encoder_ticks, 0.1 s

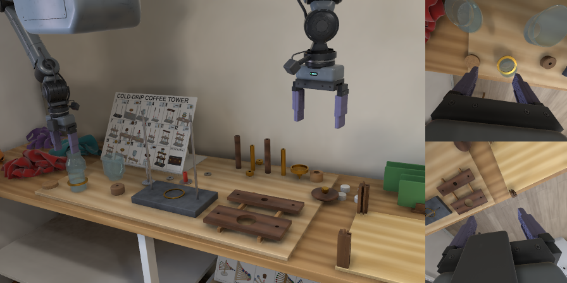R joints -22 107 -11 123 -53 -3 123, 303 -461 346, 0 0 -100, 0 -100 0, 94. L joints 45 87 -128 122 -9 -34 -68, 79 407 163, 0 0 -100, 26 -97 0, 76. Torso joints 735. Base. Camera -488 -912 611, 66 67 -33, 70 -72 -7
1799,3266,1925,3443,1441,2011,3450,94,2565,3042,594,3439,1942,1664,1270,76,735,0,0,2048

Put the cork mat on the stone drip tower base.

1802,3268,1923,3444,1440,2012,3451,94,2448,3002,625,3324,2046,1740,1233,76,734,0,0,2048
